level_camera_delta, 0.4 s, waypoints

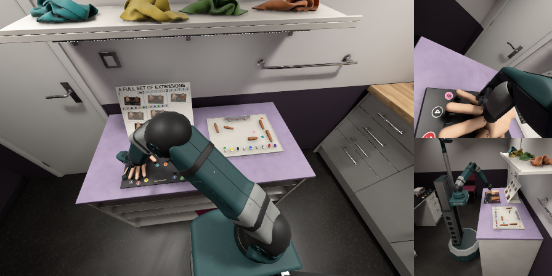R -402 719 394, -14 99 9, -84 -17 52, 0, tips 21 44 80, 18 46 124, 6 43 75. Base. Head -9 52. Camera 782, 0 78 62, 100 0 0

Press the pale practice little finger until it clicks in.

R501481499499500498500t500500500i499503501m500500500 B500500500 E501500
